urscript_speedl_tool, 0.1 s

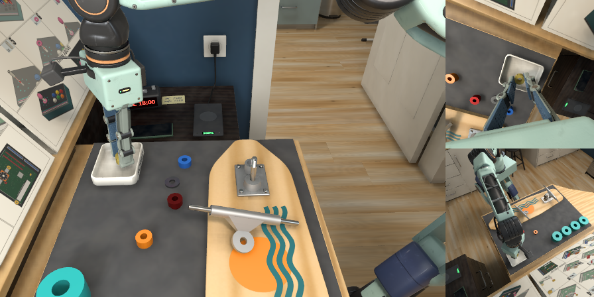R -184 411 488, -8 100 1, -60 -5 80, 23. Base. Camera 466, 0 64 77, 100 0 0

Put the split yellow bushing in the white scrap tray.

speedl(in_tool([0.001, -0.001, 0.025, -0.02, -0.04, 0.04]), a=5)
rq_move(220)
set_base([0.000, 0.000, 0.00])
